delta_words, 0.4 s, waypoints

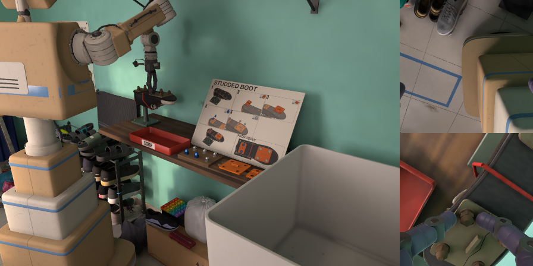R -223 329 1452, 0 100 0, 18 0 98, 20, tips 0 -19 146, 0 18 147. L -741 543 1419, 0 100 0, 97 0 -25, 126, tips 0 75 146, 0 -74 147. Base. Camera 1269, 0 35 94, 100 0 0

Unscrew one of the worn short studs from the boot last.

R right 0 tipaway 0 close 11t500506500i500495500 L right 0 tipaway 0 B500500500
